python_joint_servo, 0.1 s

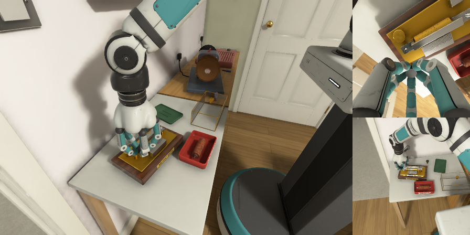R joints -30 55 76 0 49 -139, 621 321 108, 0 0 -100, -98 19 0, 18, tips 0 -17 146, 16 -5 146, 10 14 146, -10 14 146, -17 -5 146. Torso joints 720. Camera 446 606 443, 20 -78 -59, -96 -27 2
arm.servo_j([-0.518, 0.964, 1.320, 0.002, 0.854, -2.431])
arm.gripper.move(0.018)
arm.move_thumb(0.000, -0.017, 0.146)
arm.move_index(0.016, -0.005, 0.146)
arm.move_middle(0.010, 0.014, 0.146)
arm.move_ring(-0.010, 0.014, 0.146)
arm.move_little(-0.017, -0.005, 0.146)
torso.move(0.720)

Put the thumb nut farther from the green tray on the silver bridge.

arm.servo_j([-0.488, 0.998, 1.247, 0.001, 0.894, -2.776])
arm.gripper.move(0.004)
arm.move_thumb(0.000, -0.007, 0.141)
arm.move_index(0.002, 0.000, 0.138)
arm.move_middle(0.002, 0.001, 0.138)
arm.move_ring(-0.001, 0.002, 0.138)
arm.move_little(-0.003, 0.001, 0.138)
